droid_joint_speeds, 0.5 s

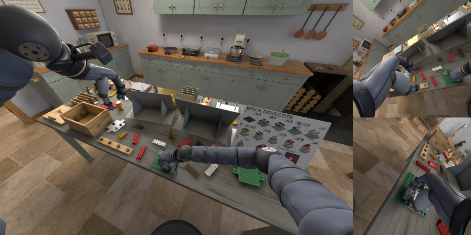R joints 56 21 -96 90 47 -35 13, 447 62 25, 3 2 -100, 37 93 3, 25, tips 15 25 124, 23 65 124, 7 65 124, -10 43 56, -22 42 51. L joints 93 55 -55 123 80 -101 54, 456 202 483, 1 0 -100, -99 15 -1, 43, tips 15 -18 125, 24 -76 125, 6 -76 126, -10 -40 67, -21 -39 59. Torso joints 793. Base. Head 0 43. Camera 129 -1 710, 73 0 -68, 0 -100 0

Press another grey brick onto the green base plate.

[0.02, 0.03, 0.02, 0.09, -0.01, -0.06, 0.03, 0.89, 0.000, 0.000, 0.000, 0.000, 0.000, 0.000, 0.000, 0.000, 0.000, 0.000, 0.000, 0.000, 0.000, 0.000, 0.000, 0.01, 0.00, 0.01, 0.02, 0.01, -0.01, 0.02, 0.55, 0.000, 0.000, 0.000, 0.000, 0.000, 0.000, 0.000, 0.000, 0.000, 0.000, 0.000, 0.000, 0.000, 0.000, 0.000, 0.000, 0.000, 0.000, 0.000, 0.00, 0.00]
